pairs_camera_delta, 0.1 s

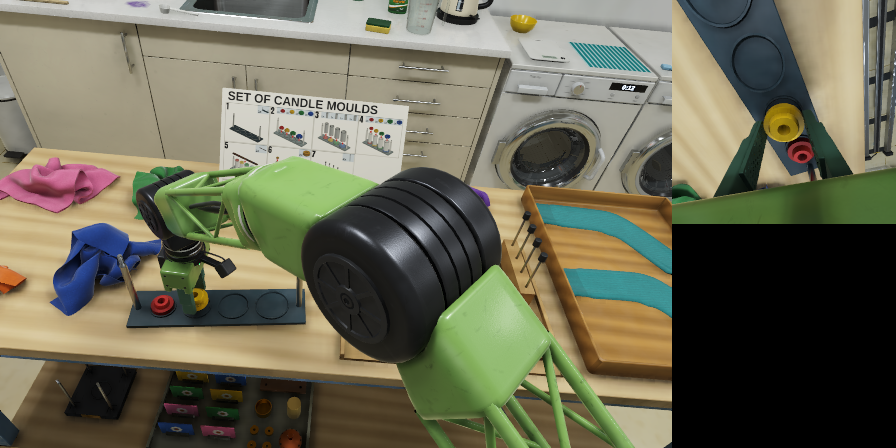R -271 145 881, -8 73 68, -10 67 -73, 47. Base. Camera 760, 8 -73 -68

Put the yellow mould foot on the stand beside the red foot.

position x=+1 y=+1 z=+2 grip=-11 | base forward=+0 left=+0 turn_left=+0.0
